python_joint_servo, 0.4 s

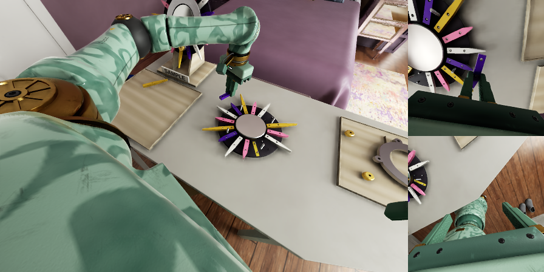R joints 122 43 -74 129 -111 129 -136, 383 -155 256, 0 0 -100, 0 -100 0, 110. L joints 96 54 -80 94 121 -113 71, 568 317 78, -1 0 -100, 9 100 0, 13. Torso joints 174. Base. Head 48 57. Camera 192 52 456, 36 40 -84, 74 -67 0
right.servo_j([2.128, 0.746, -1.285, 2.250, -1.930, 2.257, -2.370])
right.gripper.move(0.110)
left.servo_j([1.677, 0.936, -1.397, 1.632, 2.111, -1.967, 1.237])
left.gripper.move(0.013)
torso.move(0.174)
base.move(0.000, 0.000, 0.000)
head.move(0.835, 0.996)

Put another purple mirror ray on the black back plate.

right.servo_j([2.131, 0.747, -1.283, 2.249, -1.927, 2.259, -2.371])
left.servo_j([1.729, 0.623, -1.447, 1.426, 2.099, -1.952, 1.241])
left.gripper.move(0.000)
torso.move(0.172)
